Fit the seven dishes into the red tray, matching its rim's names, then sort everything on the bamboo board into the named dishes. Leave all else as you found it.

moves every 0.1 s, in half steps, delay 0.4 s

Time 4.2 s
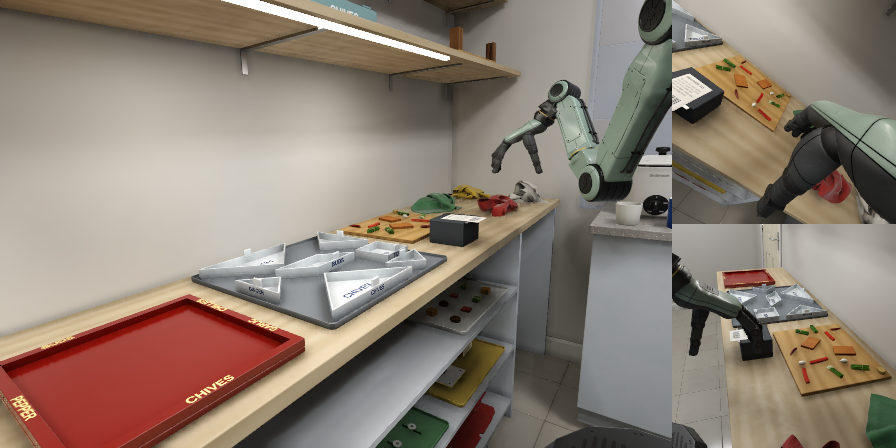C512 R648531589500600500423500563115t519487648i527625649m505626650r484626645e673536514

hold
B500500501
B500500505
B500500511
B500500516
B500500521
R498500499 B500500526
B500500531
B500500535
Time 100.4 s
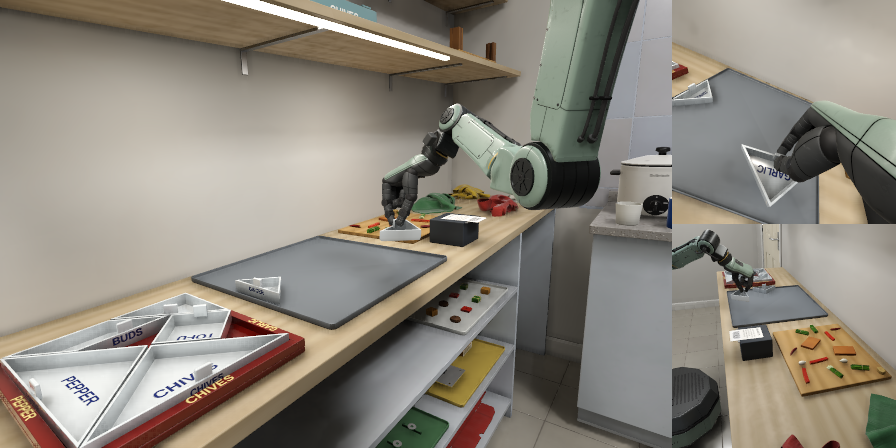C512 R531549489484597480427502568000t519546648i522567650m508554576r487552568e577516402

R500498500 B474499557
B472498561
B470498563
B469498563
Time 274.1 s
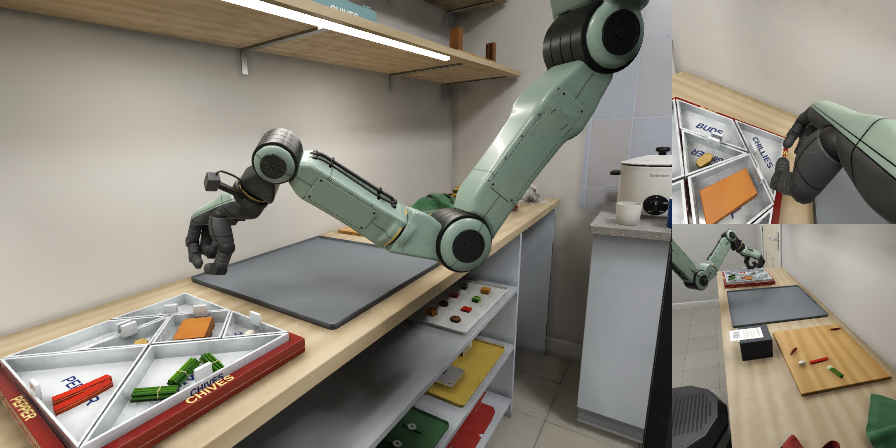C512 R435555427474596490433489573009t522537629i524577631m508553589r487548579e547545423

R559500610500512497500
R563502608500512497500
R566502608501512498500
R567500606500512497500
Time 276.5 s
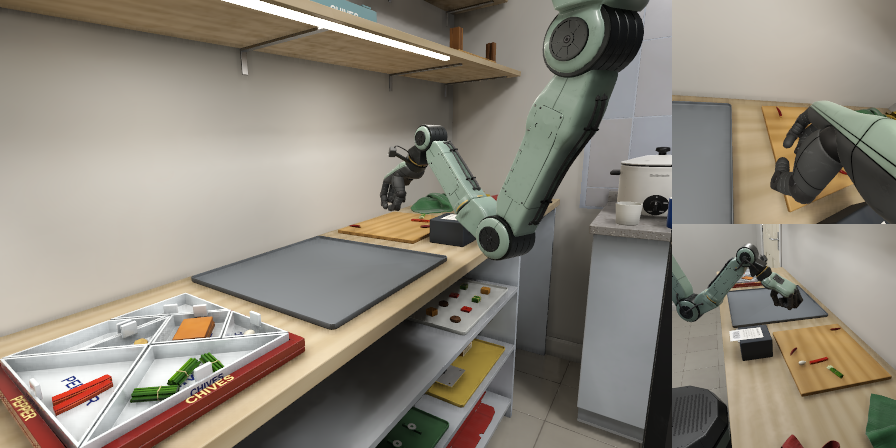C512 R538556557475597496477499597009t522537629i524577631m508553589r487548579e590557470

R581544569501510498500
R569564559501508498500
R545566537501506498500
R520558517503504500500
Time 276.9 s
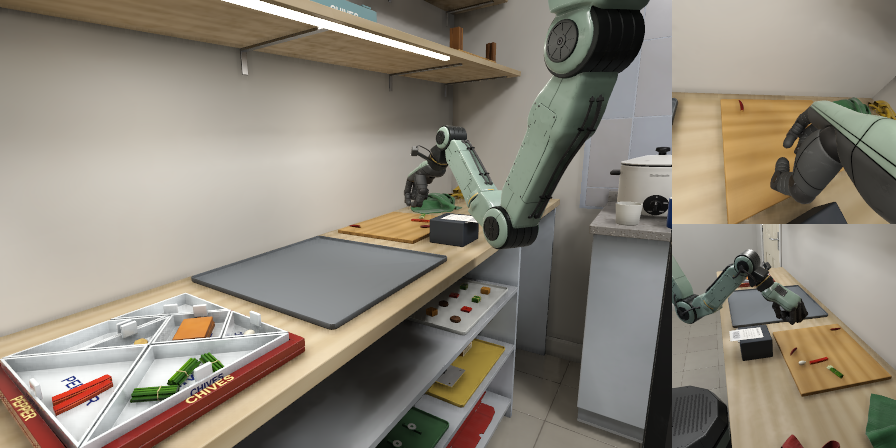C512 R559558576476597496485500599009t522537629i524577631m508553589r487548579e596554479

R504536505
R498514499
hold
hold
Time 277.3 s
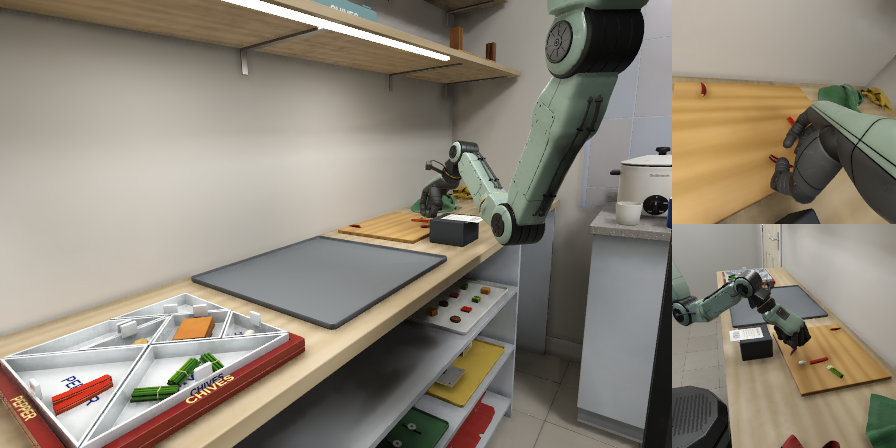C512 R572571587476597497489501599009t522537629i524577631m508553589r487548579e602553482

R497510500500498500500t500499500i499501500
R497522500500496500500
R500524500500496500500
R500520500t500499500
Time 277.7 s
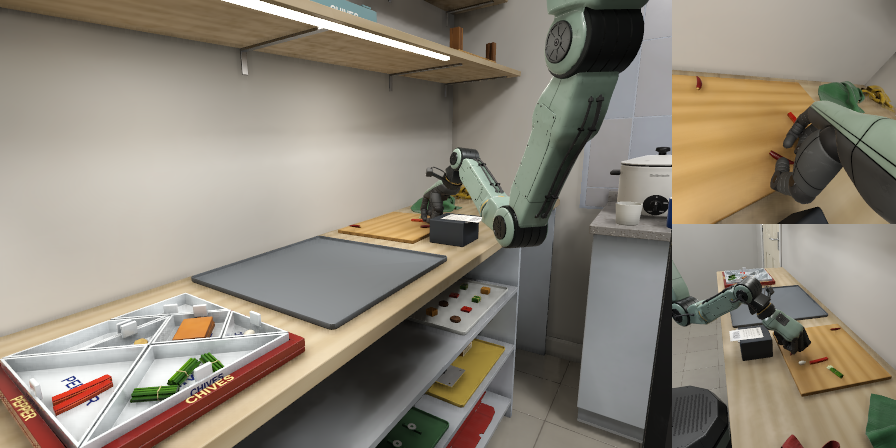C512 R573574587476597498490500600009t522537629i524577631m508553589r487548579e602554480

R500512500
hold
hold
Rt500503500i501496500
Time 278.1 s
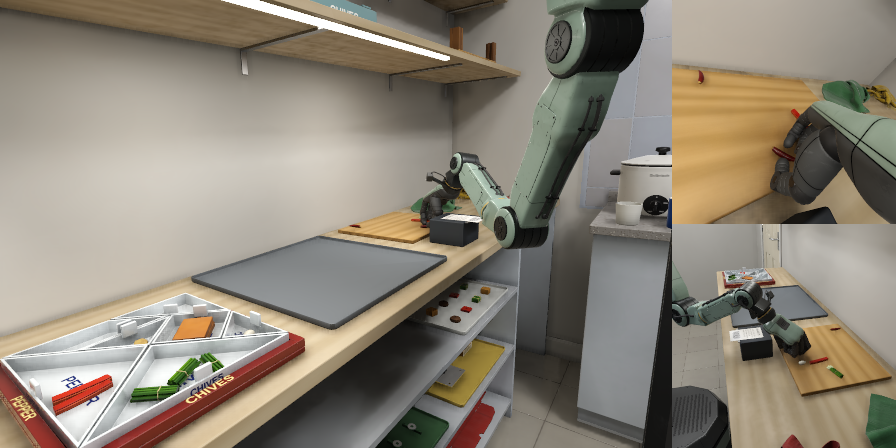C512 R572578587476597497488500599010t522536629i523578631m508553589r487548579e602555479

Rt500505500i501495500
Ri501495500
Ri500495500
Ri500495500
Ri501495500
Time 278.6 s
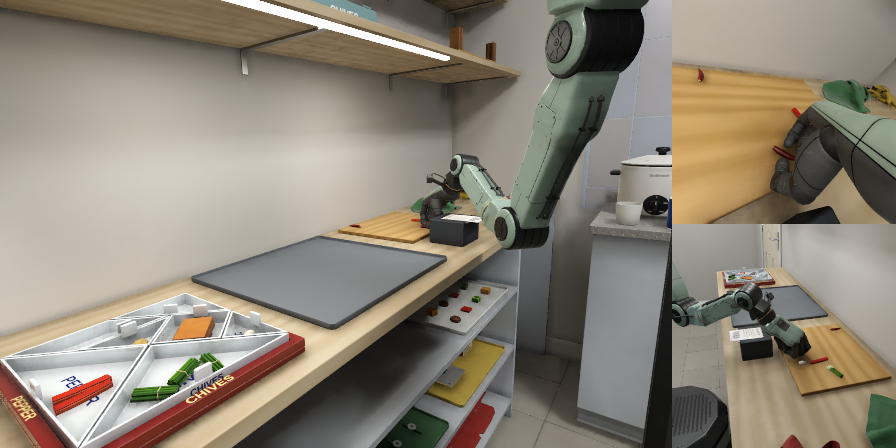C512 R572579587476597498488499599010t522536628i523577631m508553589r487548579e603555479

Rt500502500i501495500
Rt500503501i501495500
Rt500501500i500499499
Rt500502499i500498498m500500496r500500497
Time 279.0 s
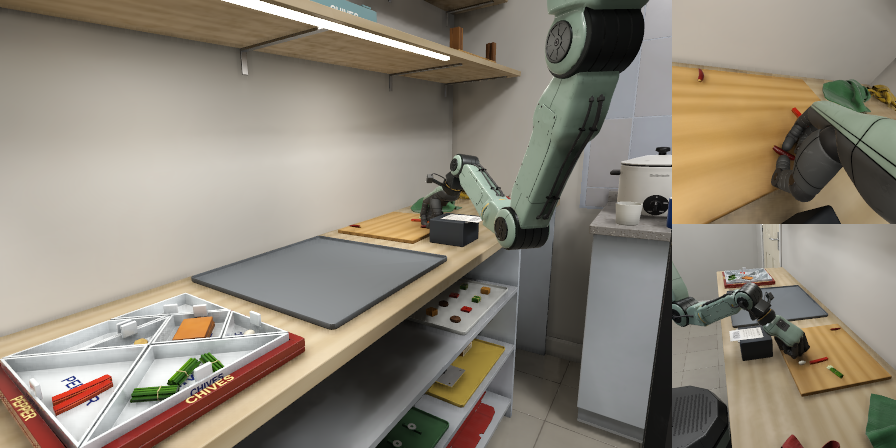C512 R572579587476597497488500599002t522540628i524570631m508553589r487548579e603555479

R499500502r500500496
R499494502t500503499i500496498m500500496
R500486500i500497499m500500496r500500497
R498476499t500502500m500500496r500501497
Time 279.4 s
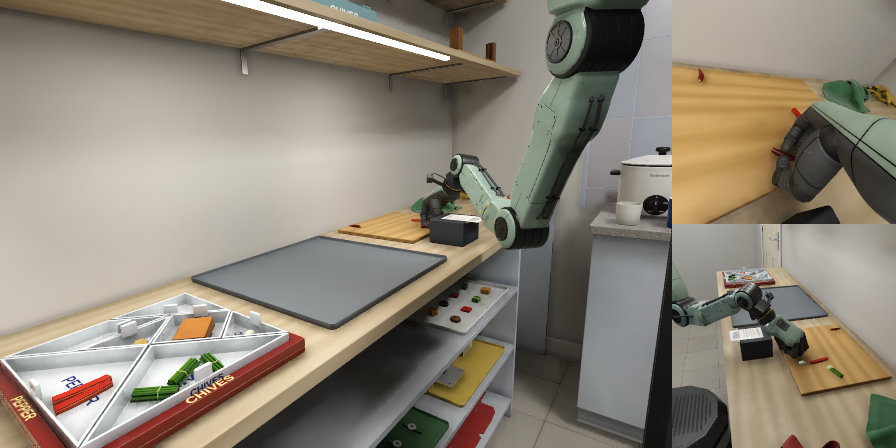C512 R572579587476597497488500599000t522541629i525567631m508553589r487548579e603555479

R500474500
R500478500
R500486500
R500494500
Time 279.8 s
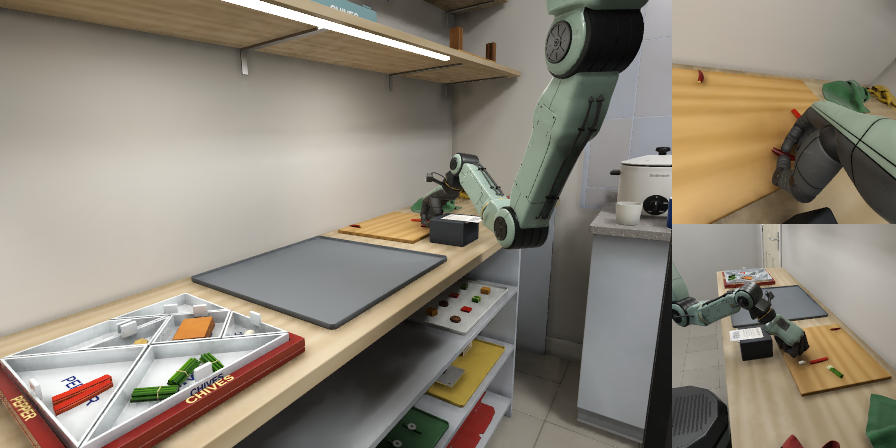C512 R572578587476597497488500599000t522541628i525566630m508553584r487548575e602555479

hold
hold
R495474497
R487448491498498499500
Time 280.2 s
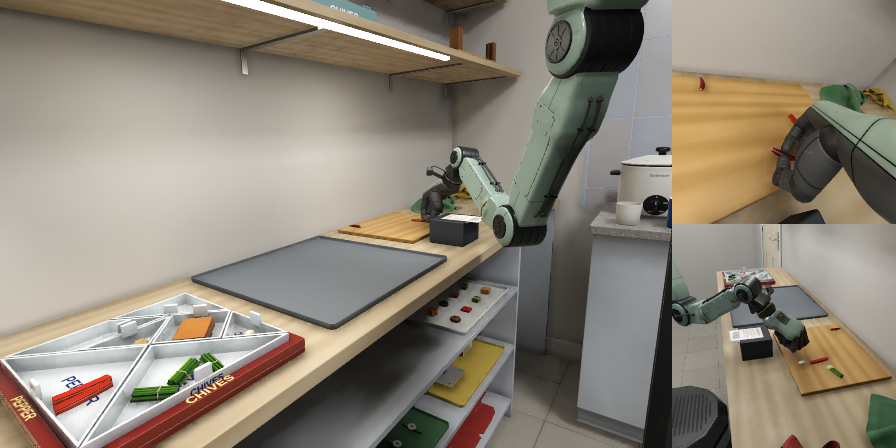C512 R572573587476597497488500599000t522541628i525566631m508553582r487549573e602554481

R462434473500492497500
R435434454500486497500
R413450436500482497500
R402470428500478497500t501503499
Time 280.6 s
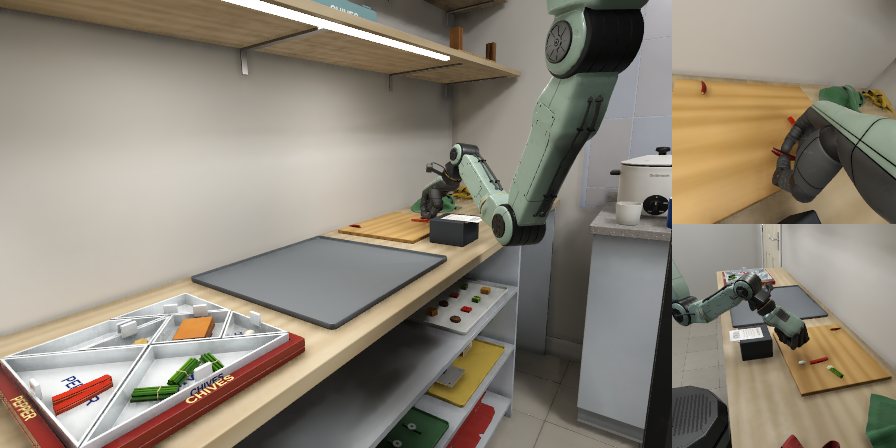C512 R571569586476597497488500599000t522541628i525566631m508553582r487549573e602554482

R397488424500476497500r500501499
R395496423500478497500t501504499i501497499m500500499r500501498
R393500422500478497500m500500498
R393500422500476497500
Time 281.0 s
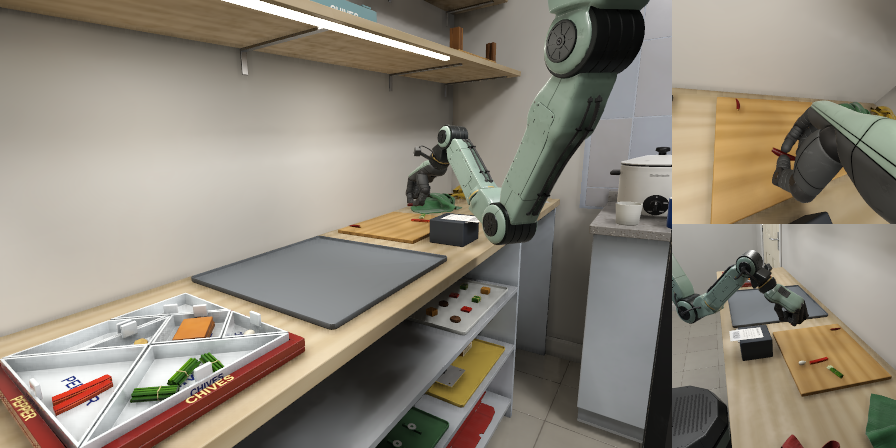C512 R556557575479598495477499597000t522541628i525566631m508553582r487549573e597553483

R396500422501478496500i500496498r500500499
R397502420500478497500
R398500418501478498500
R398500418501478498500
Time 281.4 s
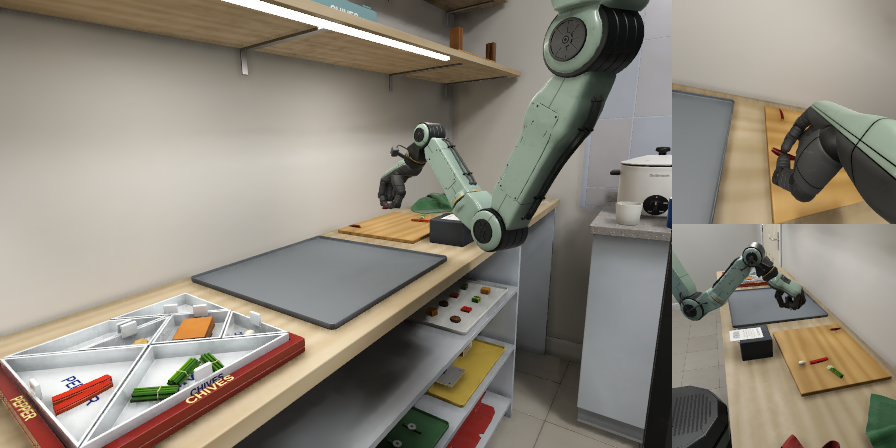C512 R533556558483598493461500592000t523542628i525567631m508553580r487550571e589554477

R402500416501480498500
R405498413501480498500
R406500411501480498500
R407500410502480497500
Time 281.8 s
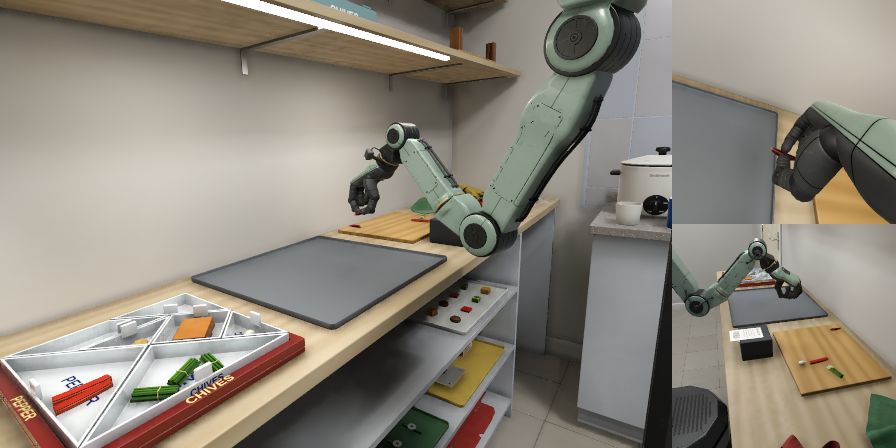C512 R510556540487599492446500584000t523542628i525567631m508553580r487550570e580555471

R411500408502482497500
R412498406503482500500
R414500403503482500500
R417498399501482498500
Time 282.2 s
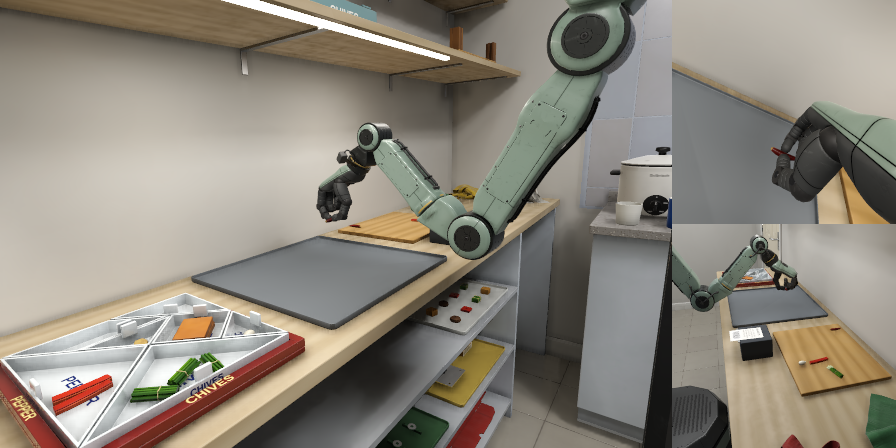C512 R489556521491599491434500575000t523542628i525567631m508553580r487550570e571554465

R420498399501484498500
R422500399503484500500
R425500395503484500500
R426500394503486500500
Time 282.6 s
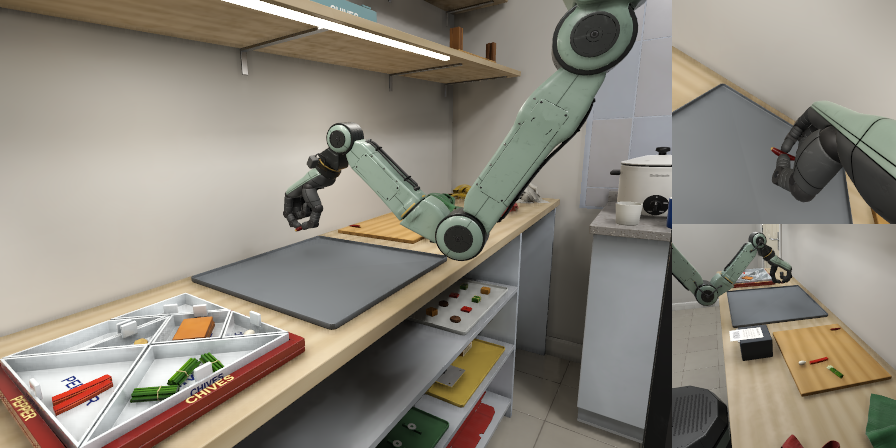C512 R470556499494600493424500565000t523542628i525567631m508553580r487550570e562552458

R426498394503486500500
R429498393503486500500
R429498393503486500500
R430500392503486500500
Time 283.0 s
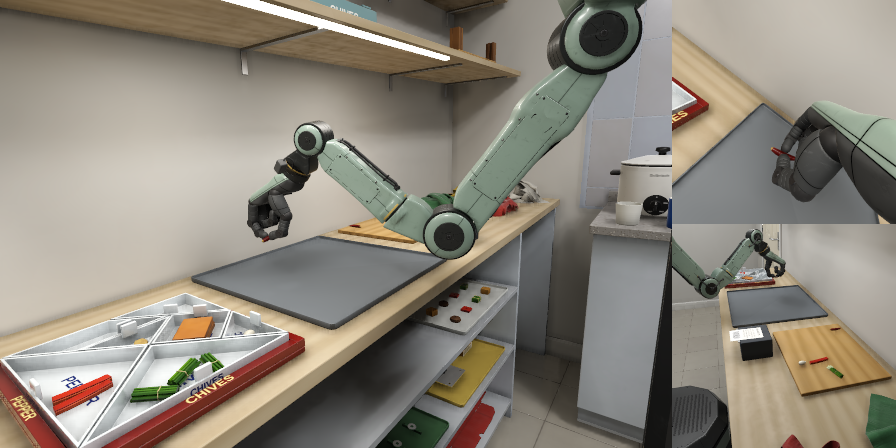C512 R453556476497600495417501555000t523542628i525567631m508553580r487550570e552548450

R429500393503486500500
R432500398503486500500
R444510416503488502500
R460526440500492503500
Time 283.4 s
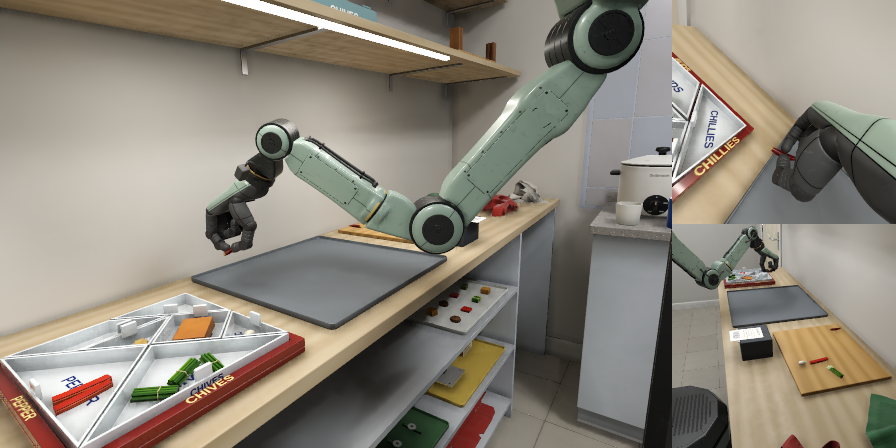C512 R437556452499600497411501546000t523542628i525567631m508553580r487550570e542542440

R479546468499496502500
R491560491
R499566502500500503500
R500562503
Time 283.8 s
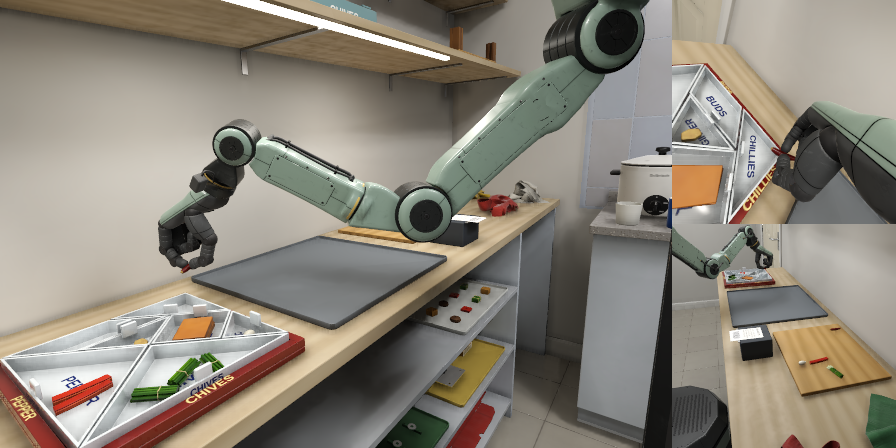C512 R423558431501600500407501537000t523542628i525567631m508553580r487550570e532533430

R502550501t500502499
R500532503t500503499
R500516503t500502499
R502506501i501497499m500500501r500500501
